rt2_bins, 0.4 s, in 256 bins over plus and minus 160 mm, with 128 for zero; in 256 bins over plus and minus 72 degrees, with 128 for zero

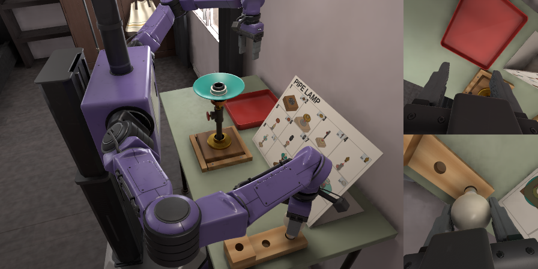R 474 -376 860, 0 0 -100, 48 88 0, 56. L 500 270 1041, 0 0 -100, 48 -88 0, 65. Base. Camera 210 -781 1545, 6 76 -65, 99 -12 -5

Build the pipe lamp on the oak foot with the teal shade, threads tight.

0 119 155 187 129 128 154 118 128 128 128 128 128 128 78 128 128 128
